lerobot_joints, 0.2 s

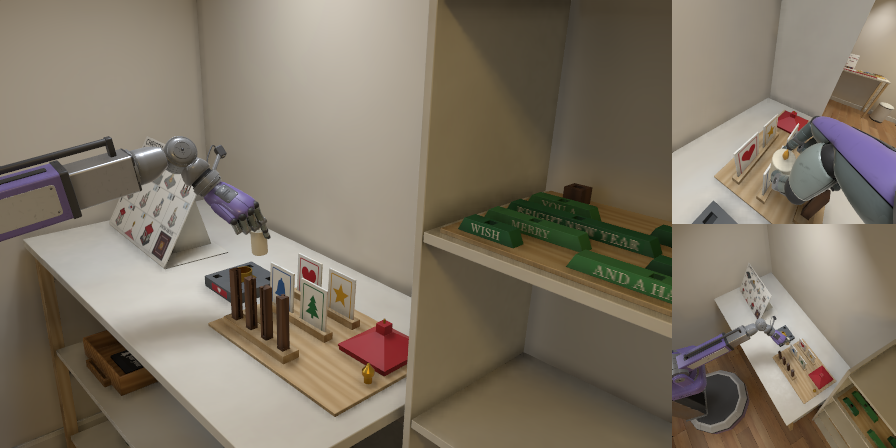R joints -9 99 104 -31 -66 86, 763 30 1000, 41 19 -89, 44 -90 1, 7, tips 15 35 122, 15 80 123, 7 33 70, -8 29 64, -17 31 56. Torso joints 578. Base. Camera 371 -1199 1494, 41 84 -35, 90 -43 1
{"j1.pos": -8.5, "j2.pos": 99.2, "j3.pos": 103.6, "j4.pos": -31.2, "j5.pos": -65.9, "j6.pos": 85.8, "grip.pos": 7, "thumb_x.pos": 15.2, "thumb_y.pos": 35.0, "thumb_z.pos": 121.6, "index_x.pos": 15.3, "index_y.pos": 80.4, "index_z.pos": 123.1, "middle_x.pos": 7.2, "middle_y.pos": 32.8, "middle_z.pos": 70.0, "ring_x.pos": -7.6, "ring_y.pos": 28.8, "ring_z.pos": 63.9, "little_x.pos": -16.8, "little_y.pos": 31.1, "little_z.pos": 56.4, "t1.pos": 578.4, "forward.pos": 0.0, "left.pos": 0.0, "turn_left.pos": 0.0}

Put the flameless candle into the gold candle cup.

{"j1.pos": -14.1, "j2.pos": 96.6, "j3.pos": 117.4, "j4.pos": -36.2, "j5.pos": -68.8, "j6.pos": 95.3, "grip.pos": 0, "thumb_x.pos": 17.2, "thumb_y.pos": 53.1, "thumb_z.pos": 114.4, "index_x.pos": 16.7, "index_y.pos": 63.6, "index_z.pos": 122.0, "middle_x.pos": 7.2, "middle_y.pos": 33.0, "middle_z.pos": 69.8, "ring_x.pos": -7.9, "ring_y.pos": 29.1, "ring_z.pos": 62.7, "little_x.pos": -16.7, "little_y.pos": 31.2, "little_z.pos": 57.5, "t1.pos": 578.4, "forward.pos": 0.0, "left.pos": 0.2, "turn_left.pos": 0.0}
